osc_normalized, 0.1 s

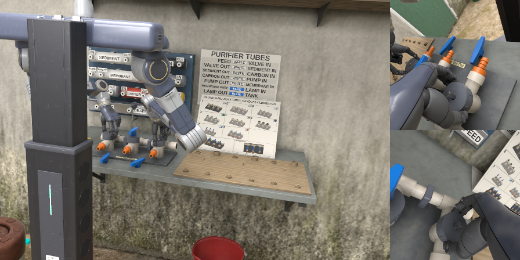R 491 -125 85, 0 1 -100, 98 -22 -1, 49, tips 13 14 124, 24 79 125, 6 78 125, -10 43 56, -22 42 51. L 488 126 83, 1 0 -100, 54 84 0, 49, tips 15 -14 125, 24 -78 125, 6 -78 125, -10 -42 56, -22 -41 51. Base. Camera -1054 -599 582, 95 19 -26, 21 -97 7

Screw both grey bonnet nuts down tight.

[-0.003, -0.003, -0.001, 0.002, -0.002, -0.257, 0.29, 0.007, 0.001, -0.001, 0.000, 0.000, 0.000, 0.000, 0.000, 0.000, 0.000, 0.000, 0.000, 0.000, 0.000, 0.000, 0.000, 0.000, 0.000, -0.004, -0.003, -0.261, 0.28, 0.000, 0.000, 0.000, 0.000, 0.000, 0.000, 0.000, 0.000, 0.000, 0.000, 0.000, 0.000, 0.000, 0.000, 0.000, 0.000, 0.000, 0.000]
